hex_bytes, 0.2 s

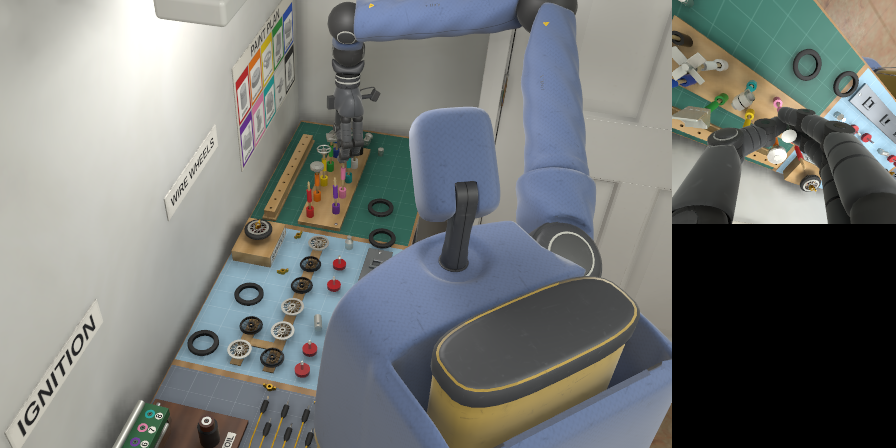R 33 1112 1533, -1 98 -18, 32 -16 -93, 0, tips 0 -8 174, 15 1 174, -15 12 179. Base. Camera 1249, 1 66 75, 100 -1 0

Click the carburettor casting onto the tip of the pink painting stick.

7EF7E884D7E083480BFFF8007A983680084E82180084C8227FF7FF7FB
